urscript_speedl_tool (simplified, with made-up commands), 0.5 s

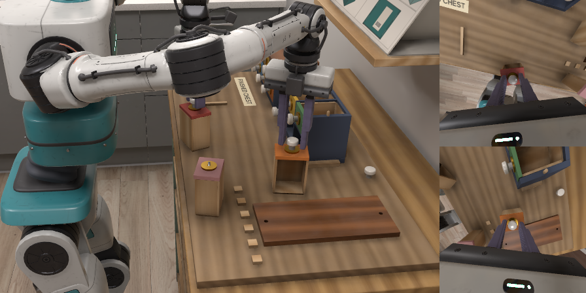R 163 581 1006, 0 100 0, 94 0 -35, 35. L -48 583 1199, 0 100 0, 49 0 -87, 35. Base. Camera 724, 1 51 86, 100 -2 0

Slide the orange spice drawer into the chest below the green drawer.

right: speedl(in_tool([-0.001, 0.001, -0.001, 0.01, 0.21, -0.26]), a=5)
right: rq_move(186)
left: speedl(in_tool([0.001, 0.000, -0.003, 0.01, -0.21, 0.02]), a=5)
left: rq_move(186)
set_base([0.000, 0.000, 0.000])
